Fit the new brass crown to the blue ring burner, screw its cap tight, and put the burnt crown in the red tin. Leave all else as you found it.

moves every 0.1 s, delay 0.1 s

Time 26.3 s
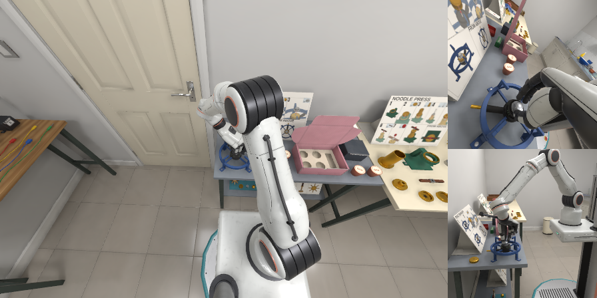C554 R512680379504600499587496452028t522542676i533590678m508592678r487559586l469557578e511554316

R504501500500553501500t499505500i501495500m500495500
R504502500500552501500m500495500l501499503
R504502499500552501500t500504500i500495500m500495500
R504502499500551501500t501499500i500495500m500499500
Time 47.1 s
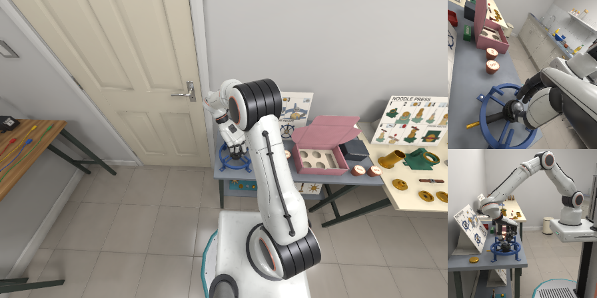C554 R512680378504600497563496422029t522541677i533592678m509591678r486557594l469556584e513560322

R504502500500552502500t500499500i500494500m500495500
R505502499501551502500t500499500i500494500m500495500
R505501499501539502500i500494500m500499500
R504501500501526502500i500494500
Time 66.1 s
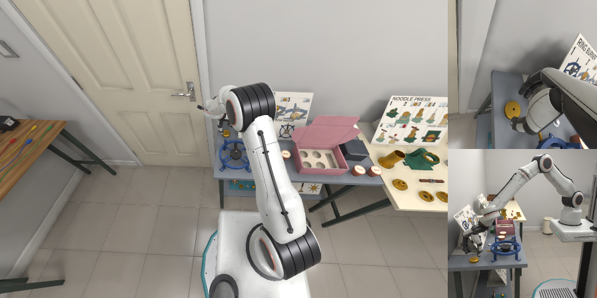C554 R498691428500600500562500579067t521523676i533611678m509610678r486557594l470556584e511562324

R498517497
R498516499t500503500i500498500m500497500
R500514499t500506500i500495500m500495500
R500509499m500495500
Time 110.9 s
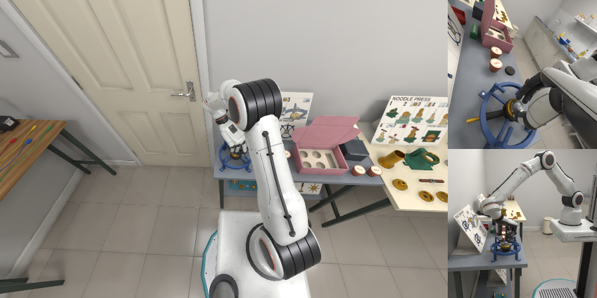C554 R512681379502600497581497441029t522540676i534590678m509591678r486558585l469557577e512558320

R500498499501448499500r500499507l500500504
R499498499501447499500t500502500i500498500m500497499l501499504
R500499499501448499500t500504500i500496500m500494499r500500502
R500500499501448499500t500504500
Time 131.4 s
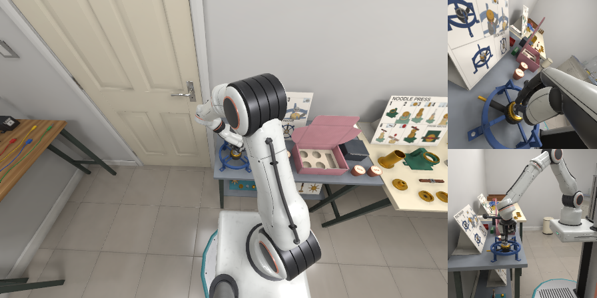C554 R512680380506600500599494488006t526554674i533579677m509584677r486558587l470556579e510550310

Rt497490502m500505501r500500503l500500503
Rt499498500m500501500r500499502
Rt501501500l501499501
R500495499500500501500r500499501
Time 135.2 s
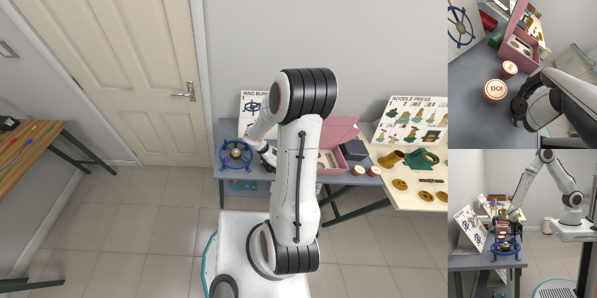C554 R562701362500600500597500477053t521530677i534604678m509605678r486557594l470555584e532548314

Rt502525494i499489498m499488497r500500496l501501496
Rt502525494i499488498m499487497r500500496l501501496
Rr500500496l501501496
Rr500501496
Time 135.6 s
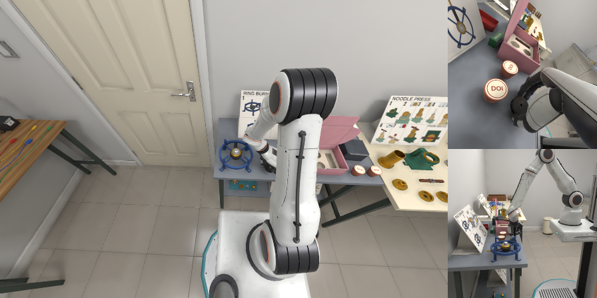C554 R562701363500600500597500477050t521532676i534603678m508604678r486557589l470556580e532548314

R500499499r500501496l500501497
R500493498r500501496l500501497
R501484499500499500500
R501473501500493500500r499501497l500501497
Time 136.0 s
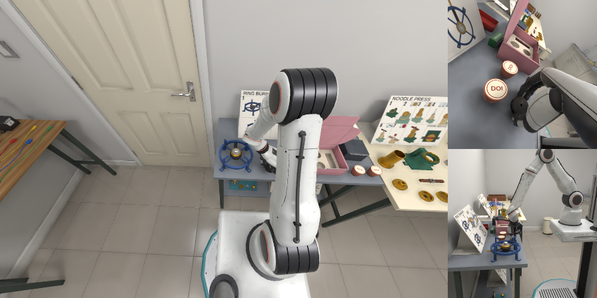C554 R562701362500600500597500477050t521532676i534602678m508604678r486558584l470557576e532547313

R502464503500487500500
R502457504500480500500r499502498l500501498
R503450506500474500500
R503448505500471500500
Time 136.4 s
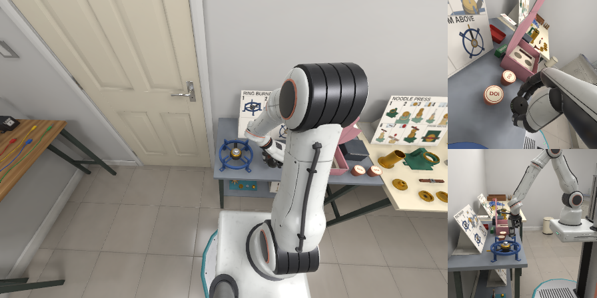C554 R562686364500600500600500496050t521532676i534602678m508604678r486559581l469559573e533538299

R503446506500470500500r500502499l500501500
R502449504500471499500
R501451504500471499500
R499454504500472500500
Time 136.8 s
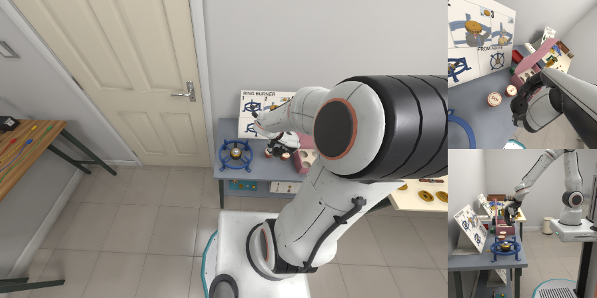C554 R563664367500600500592500539049t521532676i534602678m508604678r486561580l469560572e535529274

R499461503500476500500
R498465503500479500500
R497470502500482501500
R497474502500483501500
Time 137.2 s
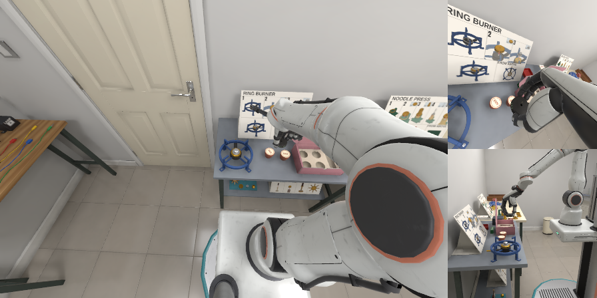C554 R562646368501600500571500571049t521532676i534602678m508604678r486561580l469560572e535528254

R498476502500484501500
R498478501500485501500
R498480501500486500500
R498482501500486500500
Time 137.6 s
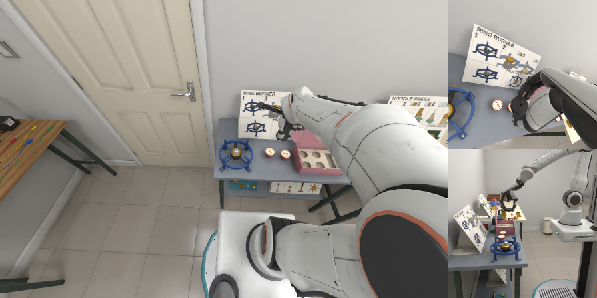C554 R561636369500600500551500586049t521532676i534602678m508604678r486561580l469560572e533529245

R498484501500487501500
R499485501500487501500
R499486501500486501500
R498486501500486501500
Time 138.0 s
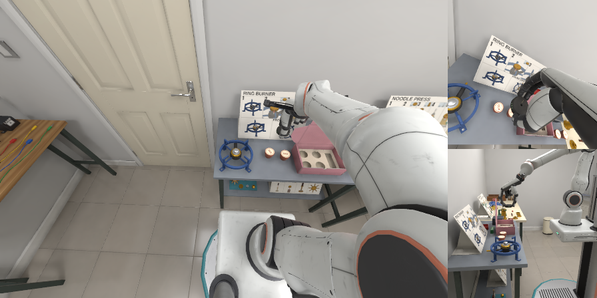C554 R560629370500600500532500595049t521532676i534602678m508604678r486561580l469560572e532530242

R498487500500486501500
R498488500499485501500
R499488501500483500500
R499489500502482501500
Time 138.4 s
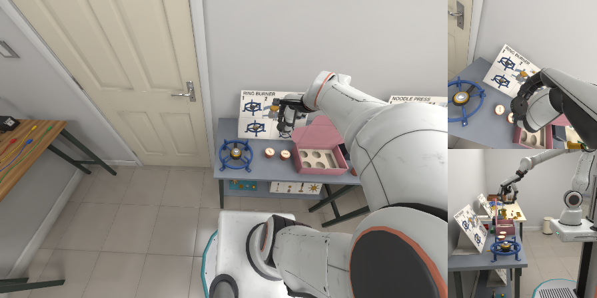C554 R559623370500600500511500599049t521532676i534602678m508604678r486561580l469560572e530530243

R499489499504481501500
R499489499505480502500
R499490499505478502500
R500492499505476503500
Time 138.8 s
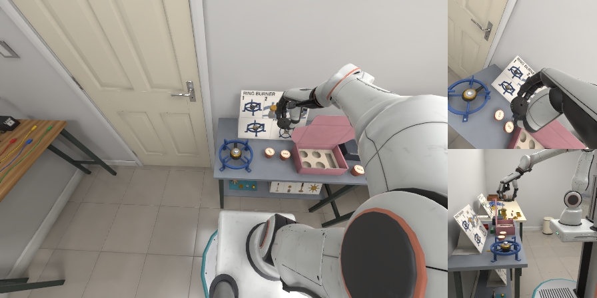C554 R559618371500600506482494598049t521532676i534602678m508604678r486561580l469560572e529529245

R501493499505473503500
R502494499504471504500
R502496499503470505500
R502499500502470505500
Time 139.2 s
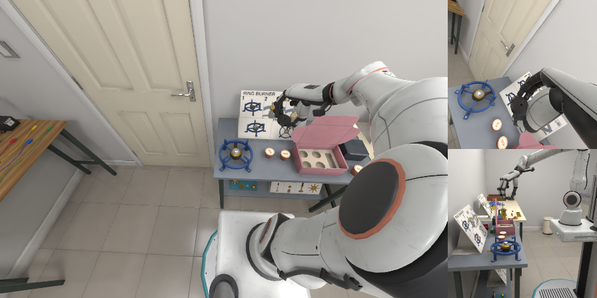C554 R558614371494599513446486583049t521532676i534602678m508604678r486561580l469560572e533528254

R503500500502470505500
R502500499501473506500
R502501499501476507500
R502501499500480507500
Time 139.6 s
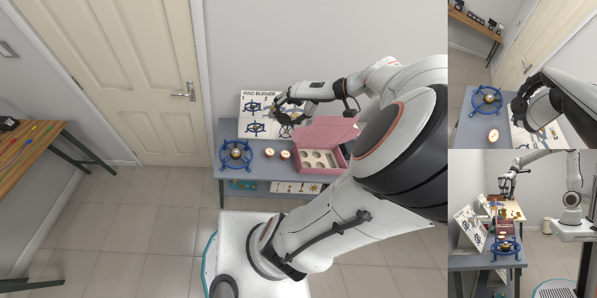C554 R558613371482597514417478551049t521532676i534602678m508604678r486561580l469560572e543529269

R502502499500484506500
R501501499499491503500
hold
hold
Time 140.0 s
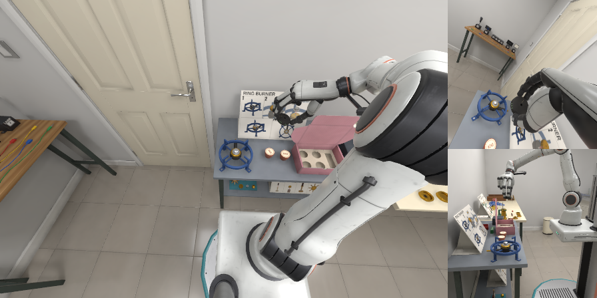C554 R559614371473596511409471530049t521532676i534602678m508604678r486561580l469560572e551532279

R499500498
hold
hold
Rt501524495i498488498m501487496
R499500498
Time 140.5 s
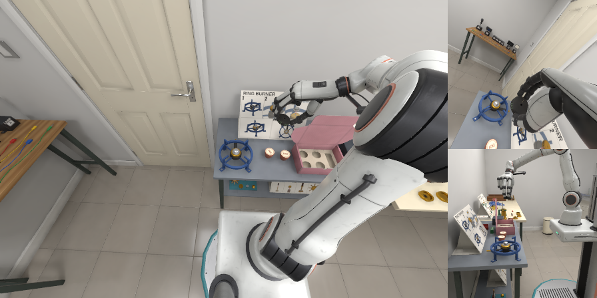C554 R559614371473596509409471530049t521532676i534602678m508604678r486561580l469560572e551532280

hold
R499499499
hold
hold
B500498500
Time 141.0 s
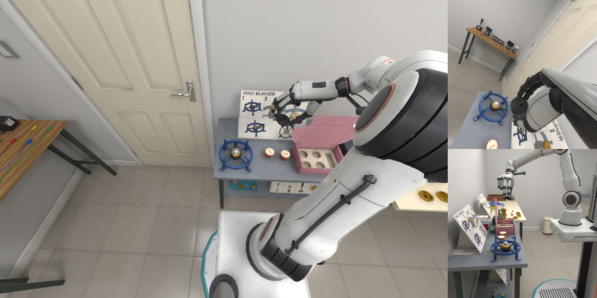C554 R558614371473596509409471530050t520532677i534602678m509604678r486561580l469560572e551532280

B501491500
B501481500
B502471500
B503463500
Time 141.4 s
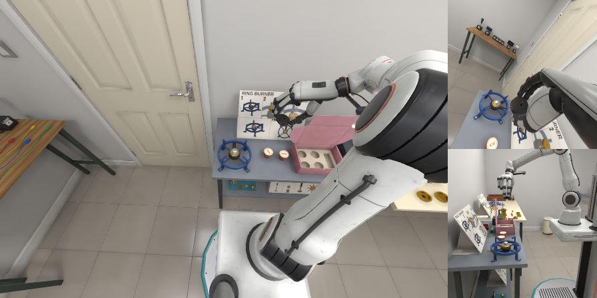C554 R558614371473596509409471530050t520532677i534602678m509604678r486561580l469560572e552532280

B504455500
Rt503524494 B504448500
B504441500
B504436500
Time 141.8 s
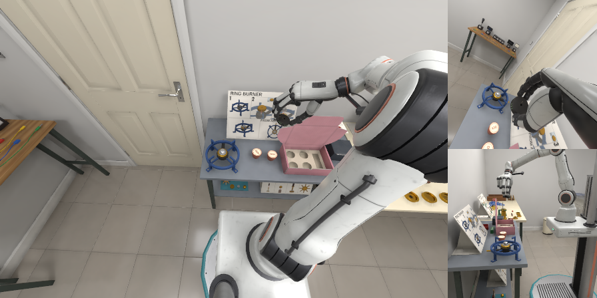C554 R558614371473596509409471530050t521532677i534602678m509604678r486561580l469560572e551532280

B505434500
B505432500
B505432500
B505432500
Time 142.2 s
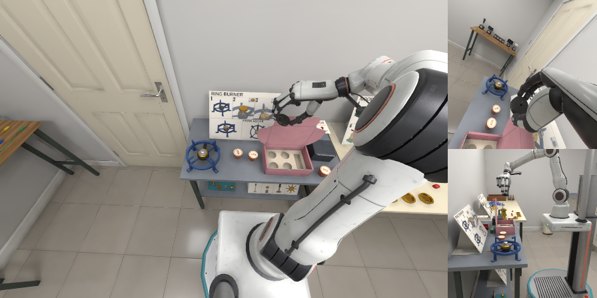C554 R558614371473596509409471530050t521532676i534602678m509603678r486561580l469560572e551532280

B505435500
B505440500
B504445500
B504452500
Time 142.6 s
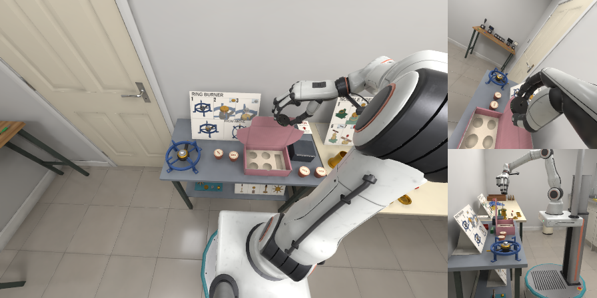C554 R558614371472596509409471530050t521532676i534602678m509603678r486561580l469560572e551532280

B503459500
B502467500
B501477500
B501487500
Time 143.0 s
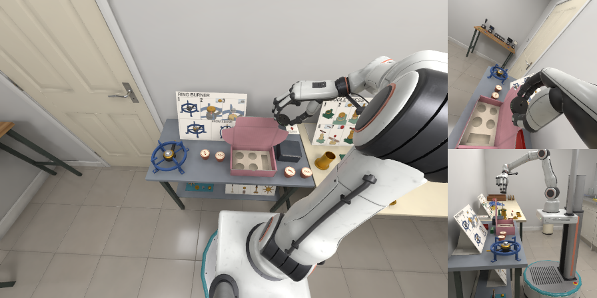C554 R558614371472596509409471530050t521532676i534602678m509603678r486561580l469560572e550532280

hold
hold
hold
hold
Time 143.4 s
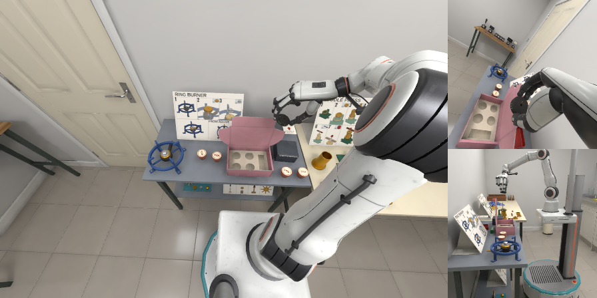C554 R558614371472596509409471530050t521532676i534602678m509603678r486561580l469560572e551532280

R500497508
R498496519
R497496530
R497496537
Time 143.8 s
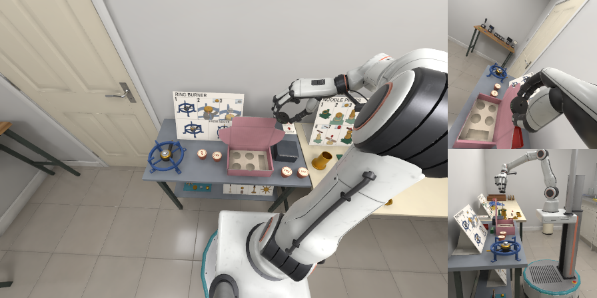C554 R558613375472596509409471530050t521532676i534602678m509603678r486561580l469560572e552533282

R497497544
R496501548
R495510549501500500500
R494521545502499500500
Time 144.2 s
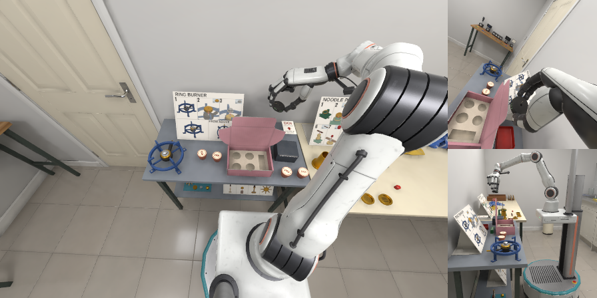C554 R556613394472596508409471530050t521532676i534602678m509603678r486561580l469560572e557539296

R495534538502498500500
R495541529502497500500
R495546522502496500500
R495549518502495500500
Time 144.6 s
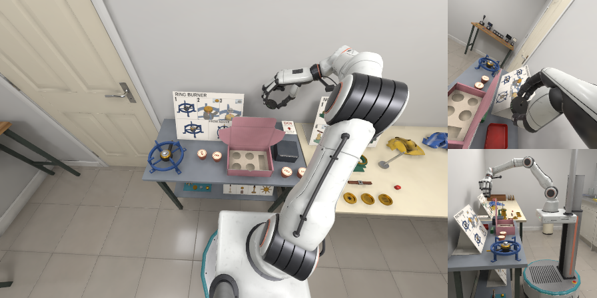C554 R554626410472596506408472527050t521532676i534602678m509603678r486561580l469560572e561551312

R496551515502495500500
R496552513502495500500
R496551512502495500500
R496551511501496500500
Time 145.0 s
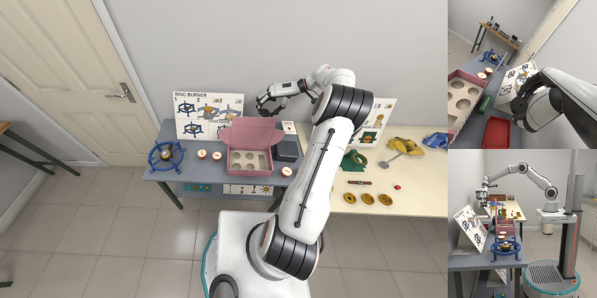C554 R552648418471596504406471519050t521532676i534602678m509603678r486561580l469560572e564564324

R496551510501496500500
R496547509501497500500
R497543507501498500500
R498537505502499500500
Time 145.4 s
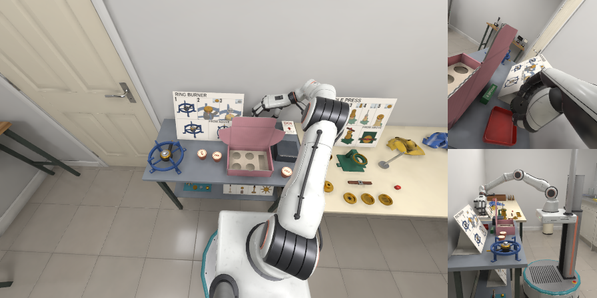C554 R550670423471596502405471513050t521532676i534602678m509603678r486561580l469560572e566580333

R499531502
R500525501501500500500
R500517500
R500511499
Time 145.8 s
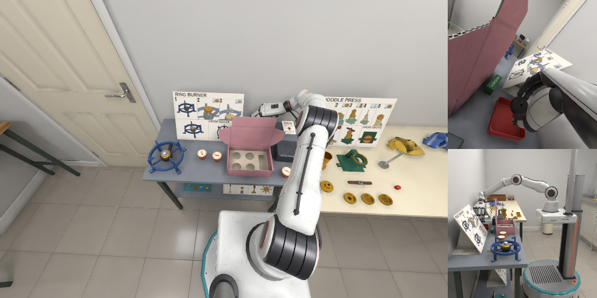C554 R549685425471596503405470511050t521532676i534602678m509603678r486561580l469560572e567590337

R500505499501500499500
hold
hold
R500499499
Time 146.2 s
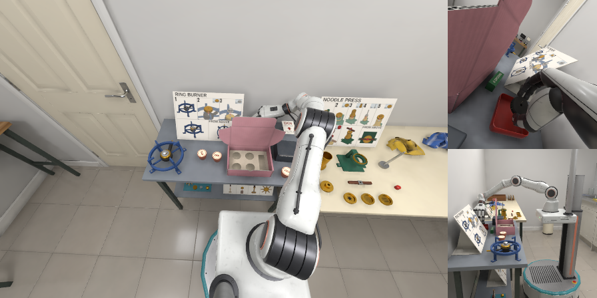C554 R550688425471596503405471511050t521532676i534602678m509603678r486561580l469560572e567592337

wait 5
R500498499
hold
R500498499
R500498499
hold
hold
R498502499
R496505498
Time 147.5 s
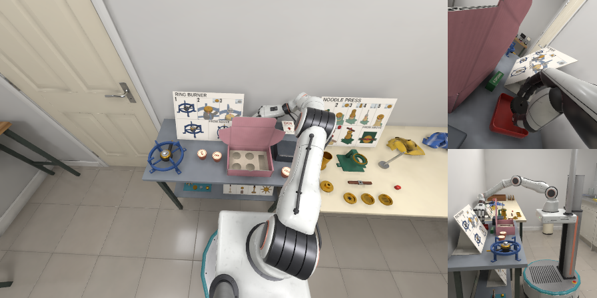C554 R550688425471596503405471511050t521532676i534602678m509603678r486561580l469560572e567592337

R495509498
R497511499
R498513499
R499512499
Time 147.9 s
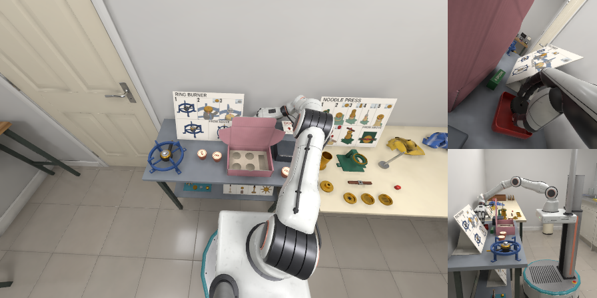C554 R548693425471596503405471511050t521532676i534602678m509603678r486561580l469560572e566594338

R500508499
R500506499t502518496i498491498m500491497
Rt501506499i499497499m500497499
Rt500499500i500501500m500501500
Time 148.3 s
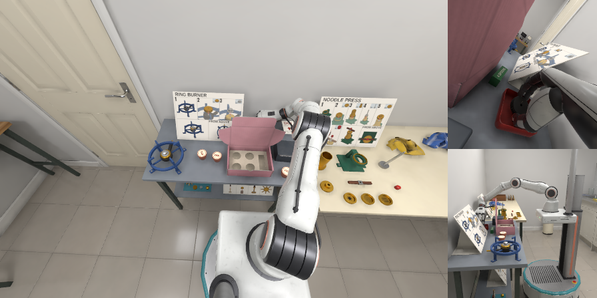C554 R548697425471596503405471511050t521532676i534602678m509603678r486561580l469560572e566597339

R500499499t500499500i500501500m500501500
Rt500498500i500502500m500502500
Rt500498500i500503500m500502500
Rt500495500i500504500m500503500r500499502l500499502
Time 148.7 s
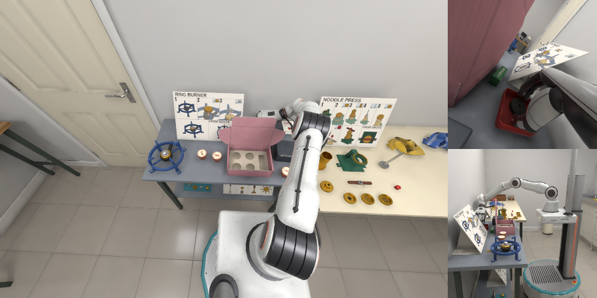C554 R548697425471596503405471511054t522530676i534604678m509606678r486561580l469560572e566597339

Rt500495500m500501500
Rt500495500i500504500r500499502
Rt500495500
Rt500494500i501505501
hold
Rt499494500i501506501
hold
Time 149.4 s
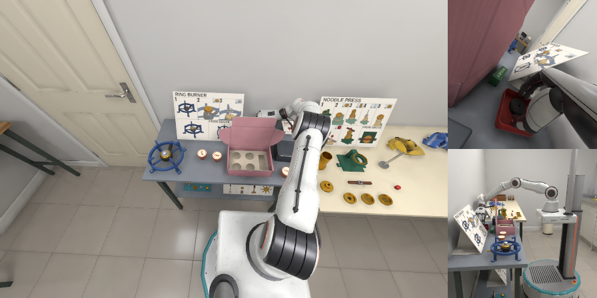C554 R548697425472596503405471511057t522528676i534604678m509607678r486560582l468559574e566597339

Rt499493501i501507501
R500499499500500501500
R500492499i501508501
R500483499t499493500
R501472499t499497500i500501500
R503463498t500499500i499500500m500504500r500498504l502498504
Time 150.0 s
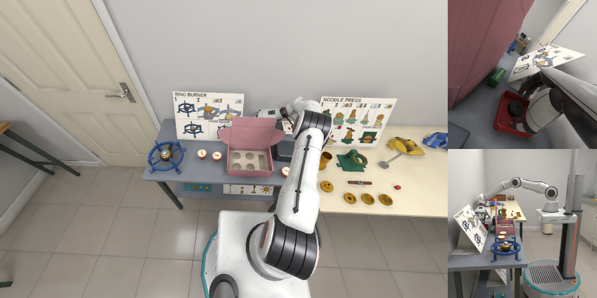C554 R548693425471596503405471511067t521522677i535611679m509607678r486560582l468559574e566594338

R507455496t500495500i499505499m500510500r500496505l501499504
R512451495i499506499r500496506l501498507
R516450494r500498504l501499506
R518451493i500502500r500500503l501498504
